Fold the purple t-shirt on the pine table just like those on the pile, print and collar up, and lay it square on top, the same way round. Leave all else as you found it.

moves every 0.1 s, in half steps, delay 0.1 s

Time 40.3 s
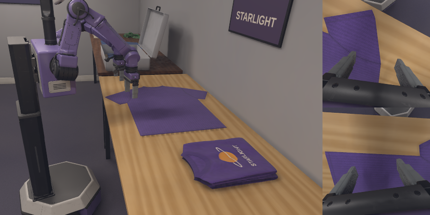C525 R466639584500600500451500587094e405529567 L436646672500600500451500587094e367564711

hold
R505494491500502498500e495500505
R516486480500508498500e490500515
R526476467502514496500e484502522
R533470458501516494500e484502522
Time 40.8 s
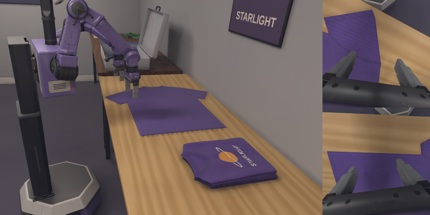C525 R467638583501600500452500588094e404529567 L436646672500600500451500587094e367564711

R539466451501518492500e487502514
R542462447499520492500e495500505
R548458442499524492500e502500498
R549456436499526492500e505498491
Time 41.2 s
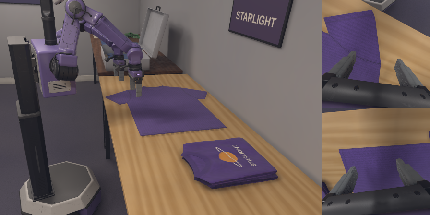C525 R473632575505600501462501592094e402529570 L436646672500600500451500587094e367564711

R554452431501526490500e509500489
R556450429501528490500e513500486
R558448427501528490500
R558448425499530490500
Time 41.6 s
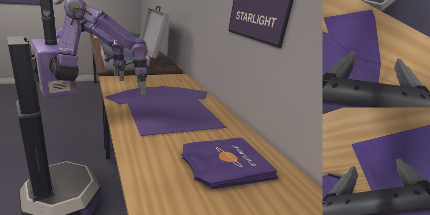C525 R484623562511599500479502598094e403529568 L436646672500600500451500587094e367564711

R559448423499530490500e524506499
R559446423501530490500e529508509
R560446425501530490500e533510506
R560446425501530488500e537512506
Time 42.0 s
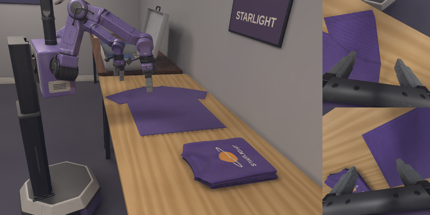C525 R494613548516599498498503600094e408529567 L436646672500600500451500587094e367564711

R558448427499528488500e538514502
R556450427499526488500e538512496
R553452433499526490500
R549456436501524492500
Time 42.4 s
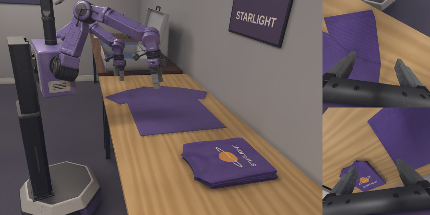C525 R504604535522597495515502599094e414531567 L436646672500600500451500587094e367564711

R544460443501522492500
R540464445499520492500
R537466451499520492500
R531470458499516494500
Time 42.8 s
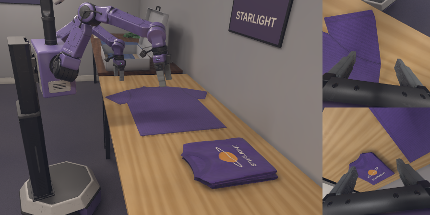C525 R512597525525596492528501596094e421533562 L436646672500600500451500587094e367564711

R523478471499512494500
R512488484
R505496495500502498500
R500498500
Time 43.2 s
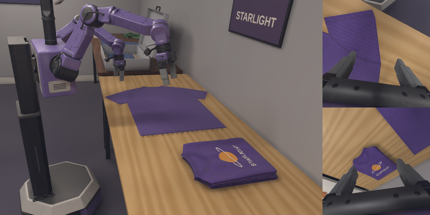C525 R516594520527596490535500594094e424534559 L436646672500600500451500587094e367564711

hold
hold
B504500494
B514500480
R502500498 L502500500 B527499460
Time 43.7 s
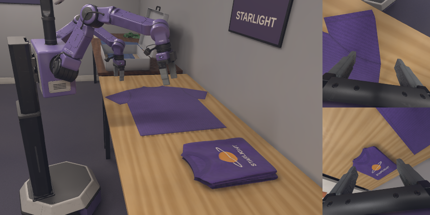C525 R516594520527596490535500594094e424534559 L436646672500600500451500587094e367564711

B537498444
R510508497 L510504499 B541498437
B540498441
B532498452
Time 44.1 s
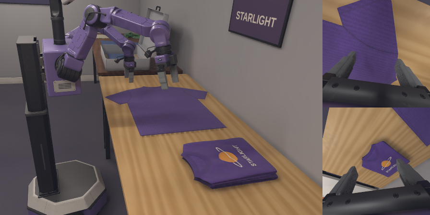C525 R516594503526596486547500588094e430534554 L458646665500600500463500593094e394564713

B520499469
R492494503
R495494505 L492496503
hold
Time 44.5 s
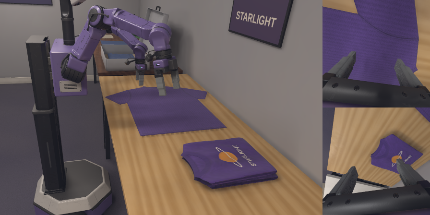C525 R514594490524596484556500583094e434534550 L472646657500600500472500596094e414564711

hold
hold
hold
hold
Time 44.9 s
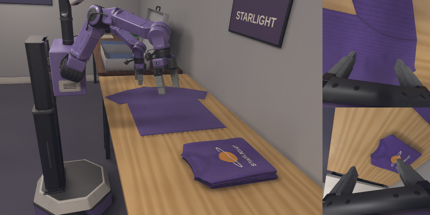C525 R514594491524596484555500583094e434534550 L471646658500600500472500596094e413564711

hold
hold
hold
hold
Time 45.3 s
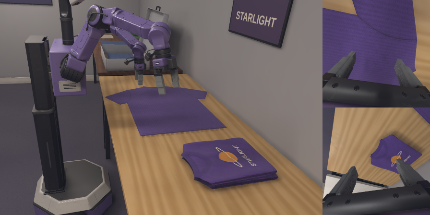C525 R514594491524596484555500583094e434534550 L471646658500600500472500596094e413564711

R498506504500494500460 L496502498500496500460
R495514511498486502460 L490502499500492500460
R492520515498480502460 L486504498500486500473
R492522517498476502488 L486506498500484500500
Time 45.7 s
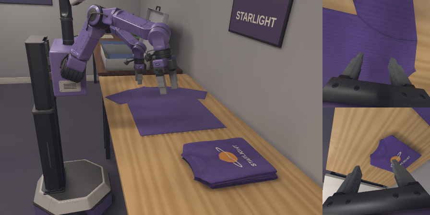C525 R514595492525596484553500585058e433534550 L471646657500600500470500595054e413564712

R492524517498476502500 L486508498500484500500
R492528519496474504500 L484508498500484500500
R490530521496472504500 L481506496500482500500
R491530523496470504500 L481506496500480500500
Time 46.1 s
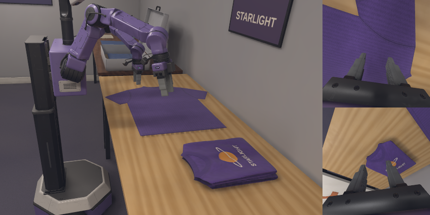C525 R512599495525596487540502592046e431533550 L468647657500600500461500592050e412564713

R489532523496468504500 L479508496500478500500
R489534525498466504500 L479510496500478500500
R487534526496464504500e495498505 L477510497500478500500
R487536528496462504500e499500512 L477510497500476500500
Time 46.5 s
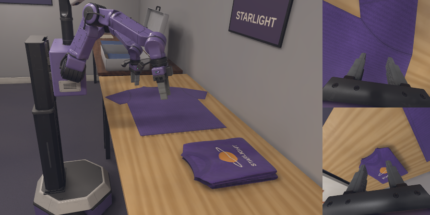C525 R511605499525596489521505598046e429532550 L465649656500600500449500586050e411564713

R487538528496462504500e501500512 L475508497500476500500
R487540528497460506500 L475510497500474500500
R487542528497460506500 L475510495500474500500
R485542528497458506500 L475510495500474500500
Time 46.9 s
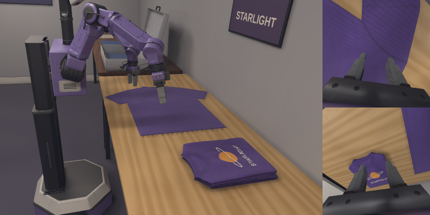C525 R509611504524597493498508600046e429532551 L460650656500600500437500578050e410563715

R485544530496458504500 L473510495500472500500
R484542532496456504500 L473510497500472500500
R484544534496456504500 L471512495500472500500
R484544532497456506500 L473512495500472500500
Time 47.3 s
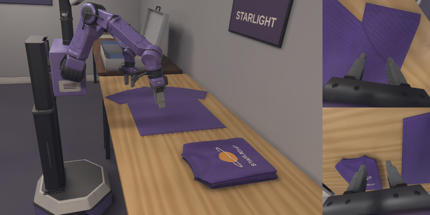C525 R506619509522597497472510595046e427531549 L456652655500600500425500566050e409564716

R486546532497456506500 L471512493500470500500
R486546532495454507500 L473512495500470500500
R484546532495454507500 L473512495498470500500
R484544532495454505500 L471512495498470500500
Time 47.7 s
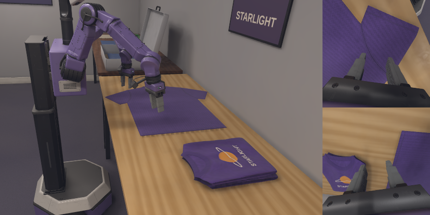C525 R503627515519598500447510584046e427531546 L451655654500600500414500552050e408564717

R482546532496456504500 L471510495500470500500
R484546532497456506500 L471510495500472500500
R483546530497456506500e513508490 L473510495500472500500
R485544530497456506500 L473512495500472500500
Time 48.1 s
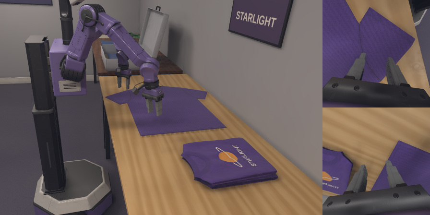C525 R500635521515599502425510565046e428532543 L446656653501600500406500535050e407564718

R483544530496456504500 L473512495500472500500
R483542530496458504500 L473512495500472500500
R483542528496458504500 L473510495500472502500
R485540528496460504500 L475510495500474502500
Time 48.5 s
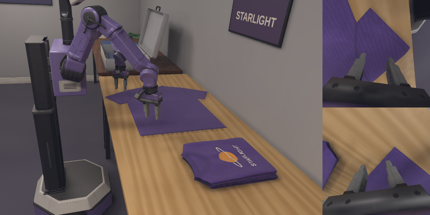C525 R498643526511599503410509543046e430534541 L441659652501600500402501519050e407565718

R487538528496460504500 L475510497500474500500
R487538526497462506500 L477510497500476500500
R487536524496464504500 L477510497500476500500
R487536524496464504500 L477508497500478500500
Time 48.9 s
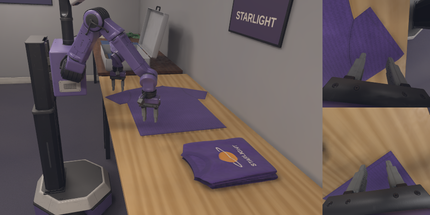C525 R495650531507600503402506519046e433536539 L437660652500600500400500502050e407565719

R488534521496466504500 L479508496500478500500
R488532521496468504500 L479508496500480500500
R488530519496470504500 L481508496500480500500
R488528519496472502500 L481508496500482500500
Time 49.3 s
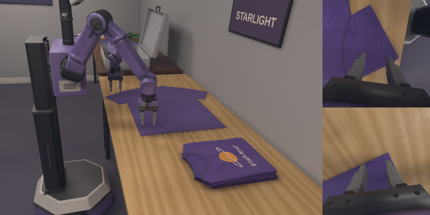C525 R493657534503600502400504498046e437538539 L433662651500600500401500489050e407566719

R490526517498474502500 L484508498500484500500
R492524517498476502500 L484506498500484500500
R492522515498478504500 L486506498500486500500e500496500
R493520513498480502500 L488504497500486500500
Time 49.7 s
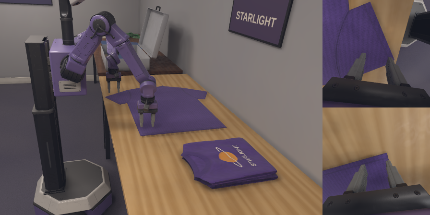C525 R491661538501600501402502481046e440540539 L430663650500600500402500478050e407567719

R495512509
R496506504500494500500
hold
hold
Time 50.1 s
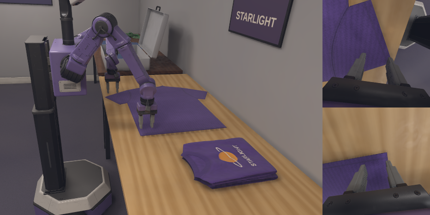C525 R490664540500600500404500473046e441541539 L429664650500600500404500472050e407566719

L500500500
R500502500 L500502500
R502510498 L500510500
R502520498 L498520500
R502526498 L498528500
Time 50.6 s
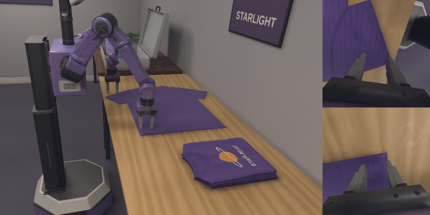C525 R490665539500600500404500472046e442541539 L429665650500600500404500472050e407566719

R502528498 L498530500
R502528496 L500530500498500500500
R502528496 L500528498
R502520498 L500520500
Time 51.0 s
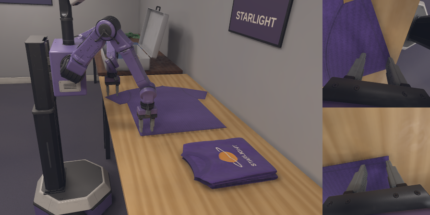C525 R491669539500600500404500472046e445544539 L429669650500600500404500472050e410569718

hold
L500502500
hold
hold
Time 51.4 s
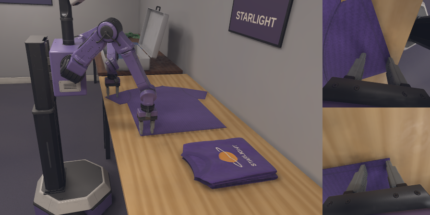C525 R491672539500600500404500473046e447545539 L429672650500600499404500472050e411570718

R500500500 L500500500
R500502500 L500502500
R500504500 L500504500
R500506500 L500506500
R500506500 L500506500
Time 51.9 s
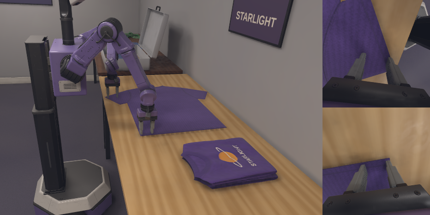C525 R491672539500600500404500473046e447545539 L428672650500600499404500472050e411570718

R500506500 L500506500
R498506500
R498506500 L500506500
R500506500
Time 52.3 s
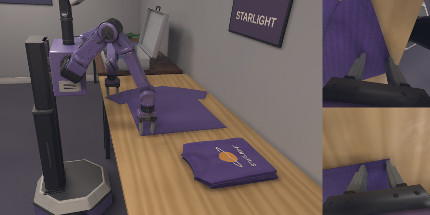C525 R491673539500600500404500473046e448546539 L429673650500600499404500472050e412571718

R500506500 L500504500
hold
hold
R502506500500500502497 L502504502500500500497
R504506502 L506504501500500500508
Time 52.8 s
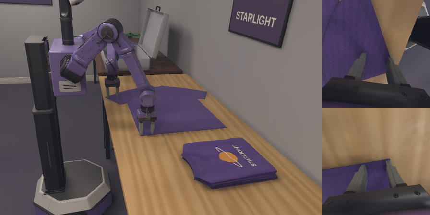C525 R491673539501600500404501473046e448546539 L428673650500600499404500472049e412571717

R508504503 L508504503500500500497
R510506503500500500497 L512504503
R513506505 L513504505500500500497
R513504505500500500497 L515504504
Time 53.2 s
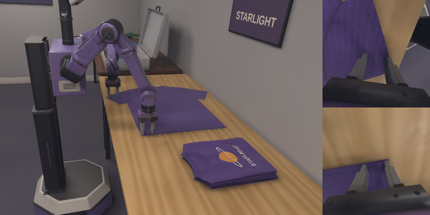C525 R492673539500600500404500472040e448547539 L430673650500600499404500472041e412571718

R513506505 L513504505502500500497
R514506502500500502497 L515504504
R512504503 L510506503500500500497
R508506501500500500497 L508506503500500500500
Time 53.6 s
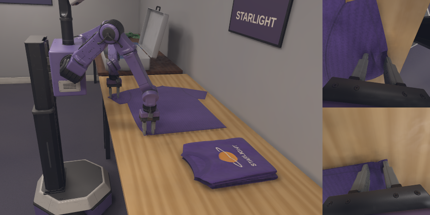C525 R494673540500600500404500472034e449547539 L431673651500600500404500473038e412571717

L504504502500500500497
R502506500500500500497
L502504502500500500497
R500506500500500502497 L502506502
